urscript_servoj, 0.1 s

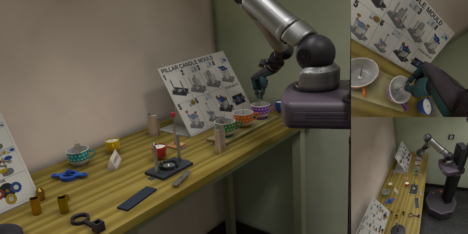R joints 34 54 -47 109 110 53 -120, 312 -432 114, 4 -2 -100, 86 -51 5, 0, tips 15 40 125, 16 54 126, 6 44 72, -10 40 64, -21 39 58. Torso joints 797. Base. Camera -2 1327 590, 36 -89 -29, -93 -35 -10
servoj([0.5901, 0.9498, -0.8143, 1.8944, 1.9260, 0.9291, -2.0869])
rq_move(255)
set_thumb([0.015, 0.040, 0.125])
set_index([0.016, 0.054, 0.126])
set_middle([0.006, 0.044, 0.072])
set_ring([-0.010, 0.040, 0.064])
set_little([-0.021, 0.039, 0.058])
set_torso([0.797])
set_base([0.000, 0.000, 0.0000])

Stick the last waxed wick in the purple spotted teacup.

servoj([0.5956, 0.9645, -0.8052, 1.8918, 1.9432, 0.9304, -2.1004])
set_thumb([0.015, 0.042, 0.125])
set_index([0.017, 0.051, 0.126])
set_little([-0.021, 0.039, 0.059])
